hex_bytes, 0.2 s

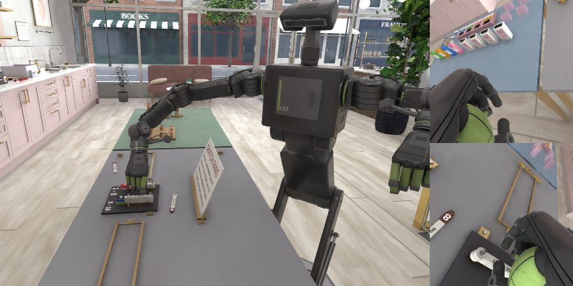R -244 502 930, -1 100 -1, 13 0 -99, 8, tips 18 31 107, 17 64 108, 6 43 74, -10 40 66, -21 39 60. L 403 294 561, 0 100 -1, 74 1 67, 8, tips 17 -30 107, 18 -64 108, 7 -43 74, -10 -40 66, -22 -39 60. Base. Camera 561, 1 32 95, 100 -2 0

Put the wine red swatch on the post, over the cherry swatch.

78B7187498058008F4E96800800800800800800800800800800800800800800800800800800800800800E98800800800800800800800800800800800800800800800800800800
